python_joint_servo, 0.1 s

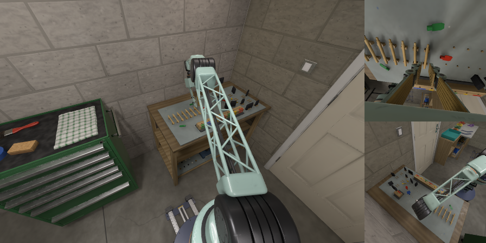R joints 23 78 37 -10 92 -21, 876 -429 97, -46 1 -89, -1 -100 -1, 26. Torso joints 187. Base. Camera 52 171 860, 63 -34 -70, -48 -88 0
arm.servo_j([0.407, 1.357, 0.637, -0.177, 1.599, -0.364])
arm.gripper.move(0.026)
torso.move(0.187)
base.move(0.000, 0.000, 0.000)

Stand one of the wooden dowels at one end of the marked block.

arm.servo_j([0.402, 1.406, 0.561, -0.189, 1.654, -0.363])
